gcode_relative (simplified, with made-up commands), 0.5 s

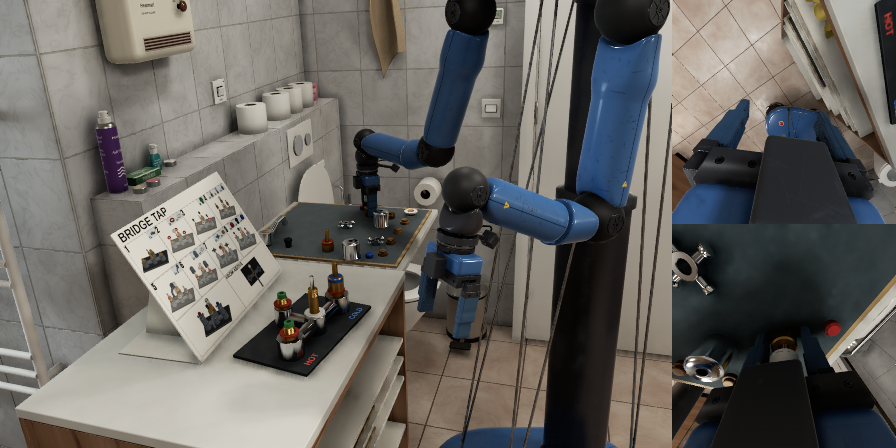R 132 -653 903, 0 0 -100, -19 -98 0, 46. L 464 215 1032, 20 0 -98, 0 -100 0, 94. Base. Camera 1003 980 1564, -39 -85 -36, -90 44 -7

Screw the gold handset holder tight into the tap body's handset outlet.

T1 G91 G1 X0.1 Y0.0 Z7.0 A0.0 B0.0 C-0.2 S21.5
